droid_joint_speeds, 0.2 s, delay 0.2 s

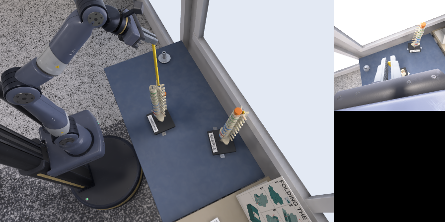R joints -1 10 44 -3 83 4, 535 -1 722, 68 -3 -74, -6 -100 -1, 10. Torso joints 535. Base. Camera 382 -516 1287, 14 40 -91, 92 -40 -3

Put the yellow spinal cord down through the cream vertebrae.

[0.00, -0.17, 0.61, 0.00, -0.43, 0.02, 0.99, 0.000, 0.000, 0.000, 0.00]
